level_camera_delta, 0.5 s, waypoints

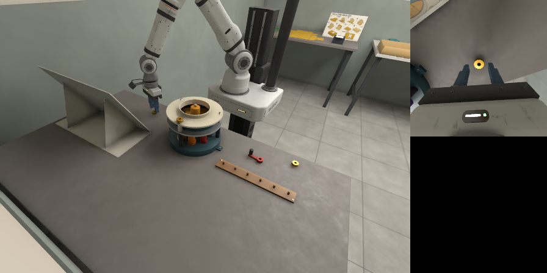R -237 543 884, 1 100 0, -63 0 78, 44. Base. Camera 578, 3 63 77, 100 -5 0

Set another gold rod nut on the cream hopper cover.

R498515500
